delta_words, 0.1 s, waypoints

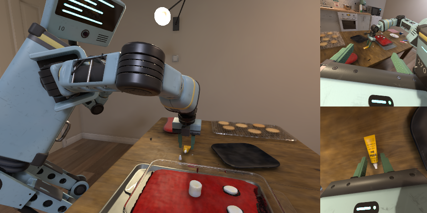R 116 299 670, 6 97 25, 96 1 -27, 39. L -200 13 1013, 62 18 -77, -78 5 -62, 110. Camera 331, 0 19 98, 100 -1 0

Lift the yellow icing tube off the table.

R right 1 down 14 away 3 tipaway 0 close 3 L right 0
